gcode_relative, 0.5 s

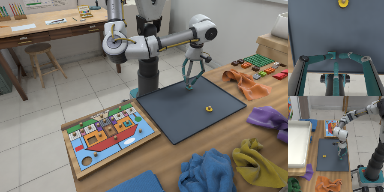R 407 -6 773, 0 0 -100, -50 -87 0, 21, tips 0 -17 200, 14 8 199, -15 9 199. Base. Camera 912 -582 1288, -66 39 -64, 52 86 -1

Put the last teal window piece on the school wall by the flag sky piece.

G91 G1 X-0.7 Y3.4 Z-4.7 A-0.3 B0.1 C-0.6 S21.0
